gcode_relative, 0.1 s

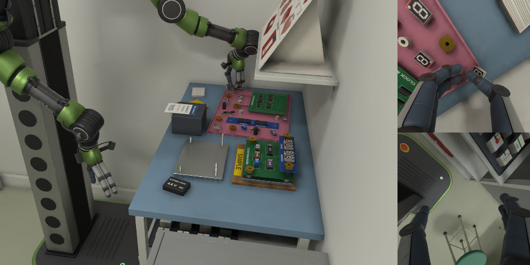R 146 -204 723, 26 -13 -96, 70 -65 28, 126, tips 0 -75 146, 12 74 147, -12 74 147. L 523 423 838, -6 6 -100, -70 70 9, 7, tips 0 13 145, 12 -11 147, -12 -11 147. Base. Camera 599 -1119 1503, -12 85 -51, 99 15 2

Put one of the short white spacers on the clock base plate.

T2 G91 G1 X0.0 Y0.0 Z0.0 A0.0 B0.0 C0.0 S7.4
